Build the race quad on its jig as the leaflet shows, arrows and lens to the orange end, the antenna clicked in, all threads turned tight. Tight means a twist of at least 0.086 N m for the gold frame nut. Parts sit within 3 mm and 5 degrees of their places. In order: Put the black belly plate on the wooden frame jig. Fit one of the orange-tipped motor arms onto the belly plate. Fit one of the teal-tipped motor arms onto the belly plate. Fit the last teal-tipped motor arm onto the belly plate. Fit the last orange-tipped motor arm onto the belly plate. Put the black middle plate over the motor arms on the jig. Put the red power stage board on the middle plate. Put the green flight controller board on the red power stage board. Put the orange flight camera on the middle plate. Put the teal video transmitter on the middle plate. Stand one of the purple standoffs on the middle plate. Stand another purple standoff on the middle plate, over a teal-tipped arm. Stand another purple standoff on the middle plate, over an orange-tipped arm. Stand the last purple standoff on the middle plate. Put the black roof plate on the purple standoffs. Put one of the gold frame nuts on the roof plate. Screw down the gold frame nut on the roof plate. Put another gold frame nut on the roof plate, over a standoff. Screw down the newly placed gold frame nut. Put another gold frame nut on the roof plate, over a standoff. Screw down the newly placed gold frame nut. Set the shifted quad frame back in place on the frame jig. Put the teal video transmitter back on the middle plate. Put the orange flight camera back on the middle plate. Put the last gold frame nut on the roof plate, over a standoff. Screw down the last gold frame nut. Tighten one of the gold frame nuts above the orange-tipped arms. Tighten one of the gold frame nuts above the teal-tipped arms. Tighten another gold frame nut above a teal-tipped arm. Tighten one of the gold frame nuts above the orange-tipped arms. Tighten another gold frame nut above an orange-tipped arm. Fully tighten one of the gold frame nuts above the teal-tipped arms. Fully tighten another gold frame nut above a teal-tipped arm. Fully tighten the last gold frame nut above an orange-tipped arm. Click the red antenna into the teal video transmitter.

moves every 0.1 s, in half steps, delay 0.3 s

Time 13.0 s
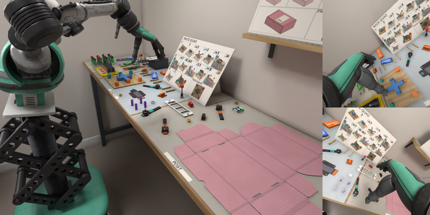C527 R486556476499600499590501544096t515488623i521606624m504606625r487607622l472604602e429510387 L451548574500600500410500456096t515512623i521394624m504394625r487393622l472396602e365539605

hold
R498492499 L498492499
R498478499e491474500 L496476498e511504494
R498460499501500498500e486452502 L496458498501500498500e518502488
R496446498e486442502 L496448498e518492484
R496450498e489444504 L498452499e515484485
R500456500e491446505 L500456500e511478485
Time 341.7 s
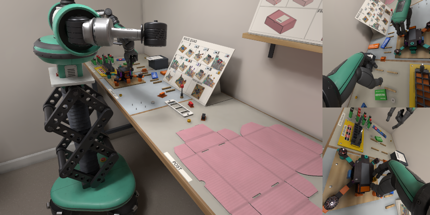C527 R450596575501600499487501599022t515528624i524566626m506565625r490540566l478540559e496532480 L433574642500600500407500538021t515478625i515428625m506457574r490460566l478461560e331528632

R500500500502420501500e495548522
R497500501500414500500
R497500501500404500500
R497500501500396500500
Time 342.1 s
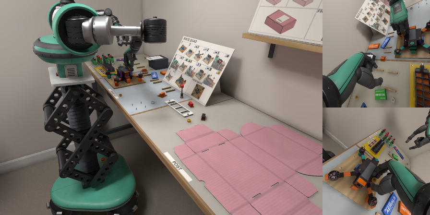C527 R451596576500600500435501576022t515528624i524566626m506565625r490540566l478540559e496529481 L433574642500600500407500538021t515478625i515428625m506457574r490460566l478461560e331528632

R497500501500394500500e472512587
R497500501500394500500
R498500499500394500500e459492594
R498500499499400497500
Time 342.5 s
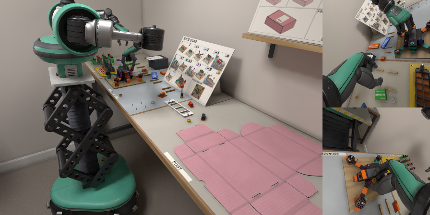C527 R451596576500600500401500515022t515528624i524566626m506565625r490540566l478540559e493538493 L433574642500600500407500538021t515478625i515428625m506457574r490460566l478461560e331528632

R498500499499418497500
R500500500499444497500
R500500500499472497500
hold
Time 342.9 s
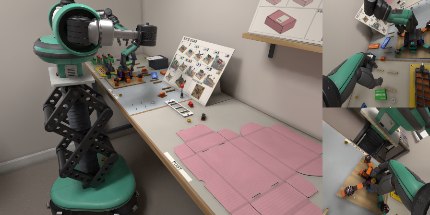C527 R450596576499600500417499444022t515528624i524566626m506565625r490540566l478540559e485538511 L433574642500600500407500538021t515478625i515428625m506457574r490460566l478461560e331528632

R503500499
hold
hold
R500502500t500501500i500497499
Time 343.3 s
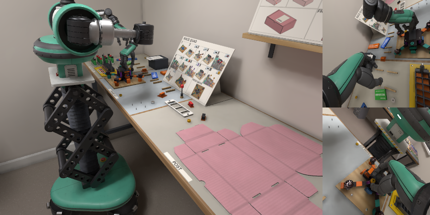C527 R450596576499600500429500430022t515528624i524566626m506565625r490540566l478540559e481537517 L433574642500600500407500538021t515478625i515428625m506457574r490460566l478461560e331528632

Rt500505500i500493499m500496500
hold
Rt500504500i500495500m500496500
Rt500499500i500496500m500496500
R498500499500502500500m500496500
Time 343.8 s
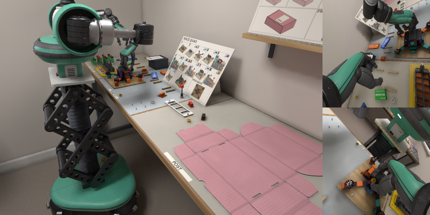C527 R450596576500600500429500430019t515529624i524563625m506564625r490540566l478540559e481537517 L433574642500600500407500538021t515478625i515428625m506457574r490460566l478461560e331528632

R498500499500520500500t500504499i499499500m500500499e511496483
R501500498500546500500t501509498i499498499m500499499r500500497l501500498
R503500499500574500500t500506499i499500499m500501500
R503500499502594501500t501505499i500498499r500500497l501500497e543508423
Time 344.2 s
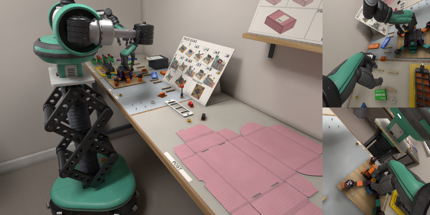C527 R450596576500600500428500430012t515530624i524557625m506558625r490540566l478540559e481537516 L433574642500600500407500538021t515478625i515428625m506457574r490460566l478461560e331528632

R503498499502604501500i500496499m500499500r500500497
R503498499502608501500t502505499r500500497l500500498e539496405
R501498498502608501500t502506498i499495498m500498499r500500497l500500498
R501498498502606501500t502507498i498495498m500498499r500500497l500501498
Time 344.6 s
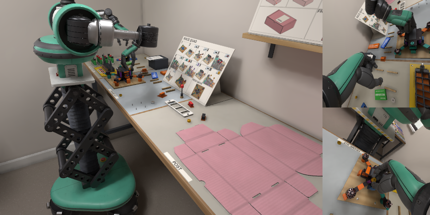C527 R450596576500600500404500473010t514534624i523558625m506559624r490540563l479540557e488538506 L433574642500600500407500538021t515478625i515428625m506457574r490460566l478461560e331528632

R500498500502596501500t502508498m500497498l500501498e517466434
R502498501502588501500t502508498i499495498m500496498r500501498l500501498
R502498501500582500500l500501498
R500498500500578500500i499494498r500501498e504476480
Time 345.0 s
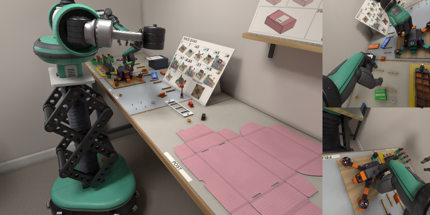C527 R451596576501600500413501549008t514535624i524557625m506558624r490540560l479540554e494536487 L433574642500600500407500538021t515478625i515428625m506457574r490460566l478461560e331528632

R500498500500578500500r500501499l500501499
R501500498502582501500
R500498500502588501500r499501499
R502498501502594501500
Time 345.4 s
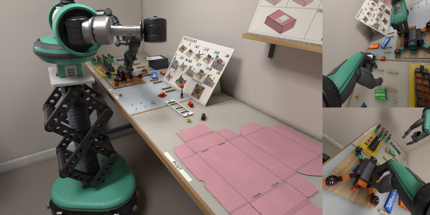C527 R450596576501600499457501590007t515535624i524557625m506558624r490541557l478541552e496528480 L433574642500600500407500538021t515478625i515428625m506457574r490460566l478461560e331528632

R501498503500602500500
R499498502500606500500r500502499e480532580
R499498502501608498500
R500498500499600497500
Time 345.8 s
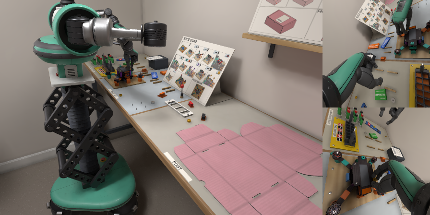C527 R450596576499600500519500598007t515535624i524557625m506558624r490542556l478542551e495534482 L433574642500600500407500538021t515478625i515428625m506457574r490460566l478461560e331528632

R498498499498580499500
R498498499498554499500
R498498499498526499500e487504525
hold
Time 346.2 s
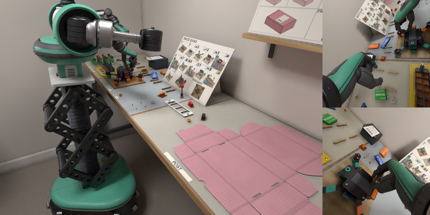C527 R451596576500600501582500557007t515535624i524557625m506557624r490543556l478542551e490542499 L433574642500600500407500538021t515478625i515428625m506457574r490460566l478461560e331528632

hold
hold
Rt501505499i499497499m500498500
Rt500501500i500499500m500499500
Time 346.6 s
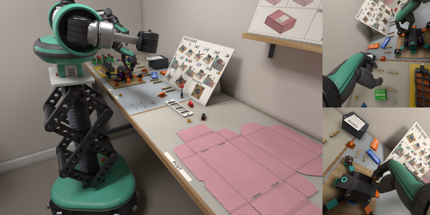C527 R450596576500600500593500535007t515535624i524557625m506557624r490543556l478542551e486544506 L433574642500600500407500538021t515478625i515428625m506457574r490460566l478461560e331528632

Rt500499500i500501500m500501500
R500498500t500499500i500502500m500502500
Rt500498500i500502500m500502500
Rt500497500i500502500m500503500
Rt500496500i500503500m500504500
Ri500505500r500498504l501498502
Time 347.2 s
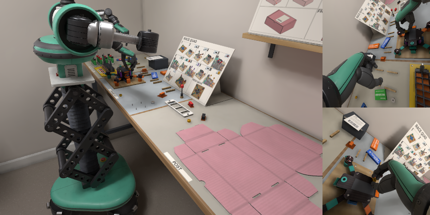C527 R450596576500600500593500536011t515533624i524559625m506559624r490543556l478542551e486544506 L433574642500600500407500538021t515478625i515428625m506457574r490460566l478461560e331528632

Rm500503500l500499503
Ri500503500m500502501r500498507l501498505
R501500498500492500500r500500504l500499504
R501500498500472500500r500500504
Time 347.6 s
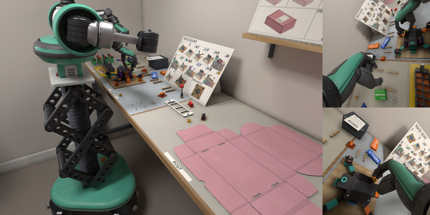C527 R450596576500600500593500536019t514529624i524563625m506563624r490542558l478541552e486544506 L433574642500600500407500538021t515478625i515428625m506457574r490460566l478461560e331528632

R500498500500446500500l500500502
R502498501500418500500r500500502e534466432
R503498499502400501500r500500502l501500502
R501498498501394503500e530462409
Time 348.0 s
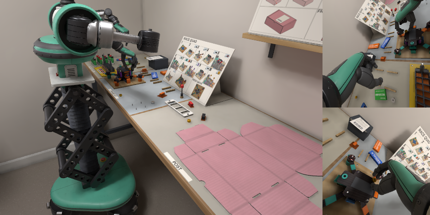C527 R450596576500600500587500549021t514529624i524565625m506565625r490541563l478540557e488543504 L433574642500600500407500538021t515478625i515428625m506457574r490460566l478461560e331528632

R501498498499394502500r500499501
R500498500500394500500e513458441
R500498500502400501500e506444467
R502498501501412503500
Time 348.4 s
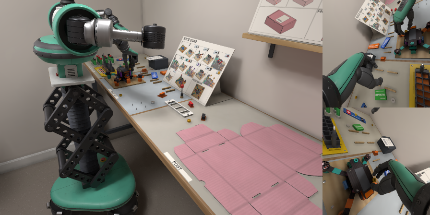C527 R450596576500600499533501594021t514529624i524565625m506565625r490541566l479540559e494536488 L433574642500600500407500538021t515478625i515428625m506457574r490460566l478461560e331528632

R503496504501422503500
R503498504502424501500
R501498503502422501500e497554514
R497498501501418503500e492574523
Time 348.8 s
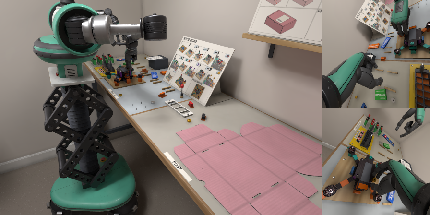C527 R450596575501600499465501594021t514529624i524565625m506565625r490540566l479540559e496526480 L433574642500600500407500538021t515478625i515428625m506457574r490460566l478461560e331528632

R498500499499410502500
R498500499500400500500
R497500501500394500500
R497500501500392500500e468504594
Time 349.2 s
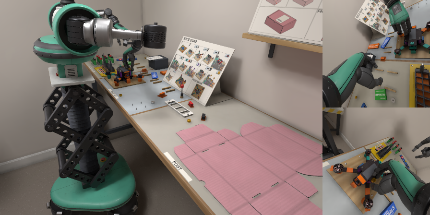C527 R451596576500600500419500559021t514529624i524565625m506565625r490540566l479540559e495534483 L433574642500600500407500538021t515478625i515428625m506457574r490460566l478461560e331528632

R497500501501392498500
R497500501501392498500
R498500499499408497500e460486576
R500500500499430497500
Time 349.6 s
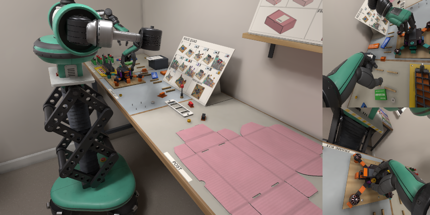C527 R450596576499600500401499485021t514529624i524565625m506565625r490540566l479540559e490540500 L433574642500600500407500538021t515478625i515428625m506457574r490460566l478461560e331528632

R501500498499458497500
hold
R503500499
hold
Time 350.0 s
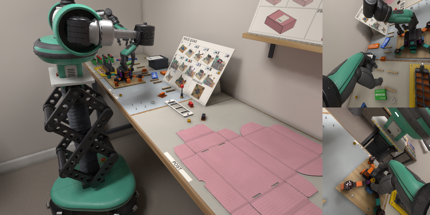C527 R450596576499600500427499431021t514529624i524565625m506565625r490540566l479540559e482538515 L433574642500600500407500538021t515478625i515428625m506457574r490460566l478461560e331528632

R500500500t501501500m500499500
Rt501505500i500496500m500495500
R500502500m500495500
Rt500504500i500496500m500495500
R500502500500498500500t500499500i500496500m500495500
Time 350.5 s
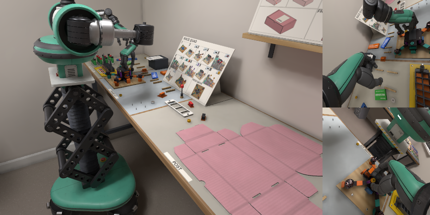C527 R450596576500600500429500429021t515529624i524565625m506565625r490540566l479540559e481538516 L433574642500600500407500538021t515478625i515428625m506457574r490460566l478461560e331528632

Ri500496500
R498500499500500500500t500504499i499500500m500499499
R500498500500516500500t501509498i499498499m500498498r500500498l500500499
R500498500500538500500t501509498r500500497l500500497
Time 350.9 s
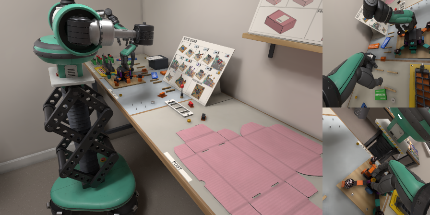C527 R450596576500600500430500429012t515532625i524560625m506558626r490540566l479540559e481538517 L433574642500600500407500538021t515478625i515428625m506457574r490460566l478461560e331528632

R503500499500566500500t501505499i500498499m500499500r500500497e531504451
R501500498500590500500t501505499r500500497l500500498
R502498496502604501500t502506498i499497499m500499500r500500497l500501498e544506412
R502498496502608501500t502507498i499496499m500498499r500500497l501501498
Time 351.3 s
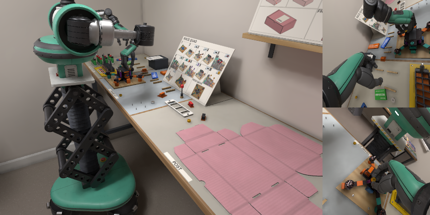C527 R450596576500600500421500438008t514534624i524559625m506556624r490540564l479540558e482539514 L433574642500600500407500538021t515478625i515428625m506457574r490460566l478461560e331528632

R501500498502608501500t503509498r500500497l501501498e535494405
R501500498502608501500i499495498m500496498r500501497l500501498
R500498500502602501500t503510497l500500498
R500498500502594501500r500501498l500500498e514462444
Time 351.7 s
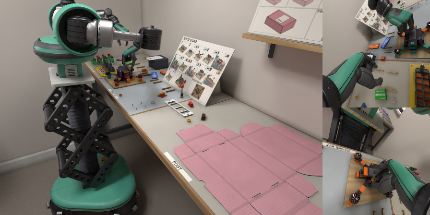C527 R451596576501600500400501505008t514535624i524559625m506556625r490540561l479540555e491539498 L433574642500600500407500538021t515478625i515428625m506457574r490460566l478461560e331528632

R500498500502588501500l500501498
R500498500502582501500r499501499e504474475
R498498499500580500500
R498500499500584500500
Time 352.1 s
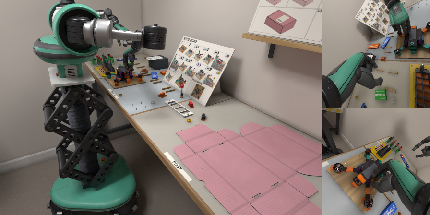C527 R451596576501600500431501572007t515535624i524559625m507555624r490541558l479541552e495534482 L433574642500600500407500538021t515478625i515428625m506457574r490460566l478461560e331528632

R500500500500592500500r500502499
R499498502502598501500
R499498502500604500500
R499498502500608500500
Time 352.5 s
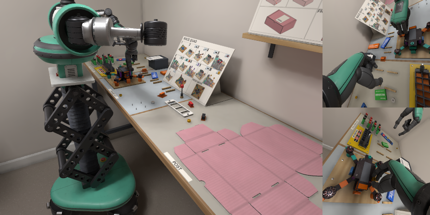C527 R451596576500600499484501599007t515535624i524560625m507555624r490542557l478542551e496531479 L433574642500600500407500538021t515478625i515428625m506457574r490460566l478461560e331528632

R497498501499610497500
R497498501499602497500e462536593
R497498501498580499500
R497498501498554499500e476508550
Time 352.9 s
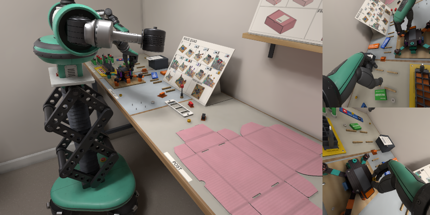C527 R451596576499600500555500583007t515535624i524559625m507555624r490543556l478542551e493540489 L433574642500600500407500538021t515478625i515428625m506457574r490460566l478461560e331528632

R498498499498526499500
R500498500498508499500
R500500500
Rt502505498i499497499m499497498
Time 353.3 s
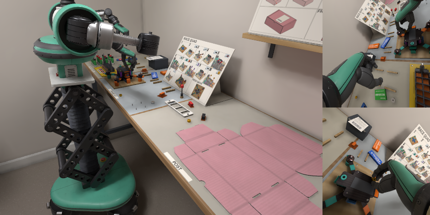C527 R450596576500600501592500538007t515535624i524559625m506556624r490543556l478542551e487546504 L433574642500600500407500538021t515478625i515428625m506457574r490460566l478461560e331528632

hold
Rt502506499
Rt501504500i500498500m500498500
Rt500501500i500499500m501500500
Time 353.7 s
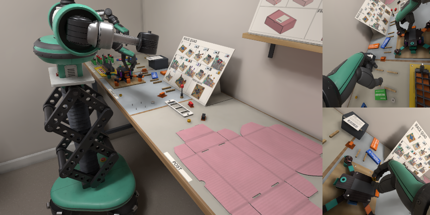C527 R450596576500600501594500535007t515535624i524559625m506556624r490543556l478542551e486546505 L433574642500600500407500538021t515478625i515428625m506457574r490460566l478461560e331528632

R500498500t500499500i500501500m500501500
R500498500t500498500i500502500m500502500
Ri500502500m500502500
Rt500498500i500503500m500503500
Rt500497500m500503500
Rm500505500r500499502l500499501
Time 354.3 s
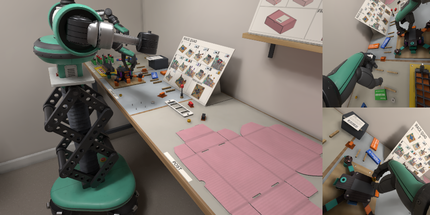C527 R451596576500600500594500535011t515533624i524561625m506557624r490543556l478542551e486546505 L433574642500600500407500538021t515478625i515428625m506457574r490460566l478461560e331528632

Rt500498500i500501500m500505501r500498505l501498505
Rt500498500i500501500r500499504l500499503
R500500500500492500500m500502501r500497504l501499505
R500498500500472500500i500501500r500498504l500499504
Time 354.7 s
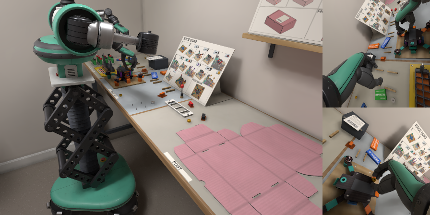C527 R450596576500600500594500535018t515530624i524564625m506562624r490543557l478541552e486545505 L433574642500600500407500538021t515478625i515428625m506457574r490460566l478461560e331528632

R502498501500446500500e524472459
R503498499500420500500r500500502l500499502
R501498498500402500500m500501500r500500502l501500501
R501500498500394500500l501500501e532460410
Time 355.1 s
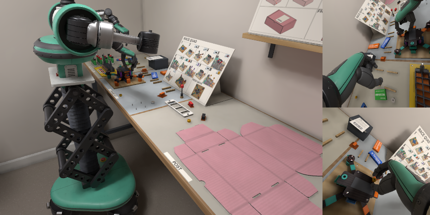C527 R450596576500600500588500548021t515529624i524565625m506565625r490540563l478540558e487545503 L433574642500600500407500538021t515478625i515428625m506457574r490460566l478461560e331528632

R501498498499392502500
R501498498499394502500r500501501
R500498500501398503500e507448465
R501498503503410504500
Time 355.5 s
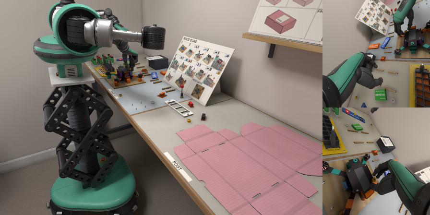C527 R451596576501600499535501594022t515528624i524565625m506565625r490540565l479539559e494537488 L433574642500600500407500538021t515478625i515428625m506457574r490460566l478461560e331528632

R503496504504420502500
R502498501502422501500
R501498503500420500500
R499500502499418502500
